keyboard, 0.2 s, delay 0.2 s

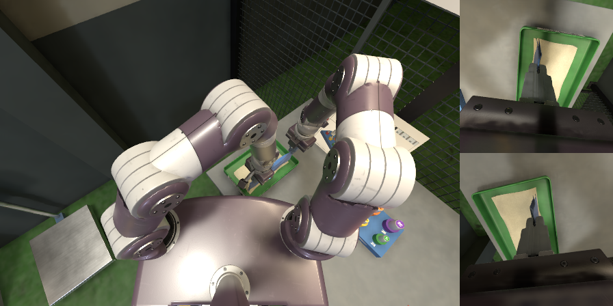R 258 734 387, 0 100 0, 60 1 -80, 3. L 98 734 263, 0 100 1, -60 -1 80, 2. Base. Head 0 63. Camera 899, 0 89 45, 100 0 0

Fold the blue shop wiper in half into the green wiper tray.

R> f2 L> d1 f1 s1
